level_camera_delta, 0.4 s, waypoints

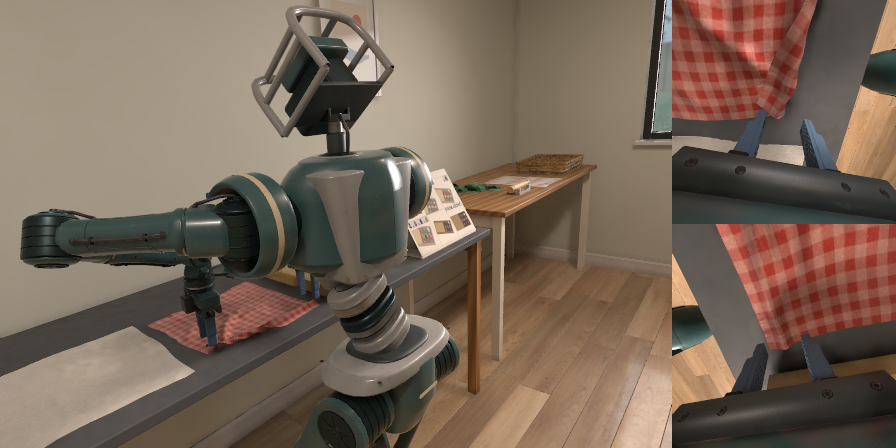R -116 497 1171, 0 100 0, -74 0 67, 44. L -340 490 935, 0 100 0, 60 0 -80, 44. Base. Camera 1336, -2 25 97, 100 8 0

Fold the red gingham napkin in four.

R445479540500495500500 L461486535500484500500 B500500500
